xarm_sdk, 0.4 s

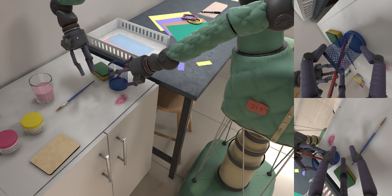R 364 -635 109, 15 57 -80, 90 -41 -12, 40. L 263 -562 64, 9 -81 -58, -6 58 -82, 92. Camera 872 -52 656, -63 -39 -67, -56 83 5
right.set_servo_cartesian([364.1, -635.3, 109.2, -171.5, -35.6, 60.6])
right.set_gripper_position(337)
left.set_servo_cartesian([263.1, -561.7, 64.4, -125.4, 0.0, -174.0])
left.set_gripper_position(770)

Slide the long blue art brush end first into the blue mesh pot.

right.set_servo_cartesian([375.8, -640.6, 100.1, -182.4, -25.7, 81.4])
left.set_servo_cartesian([263.2, -562.1, 63.4, -125.3, 0.0, -174.0])
left.set_gripper_position(725)
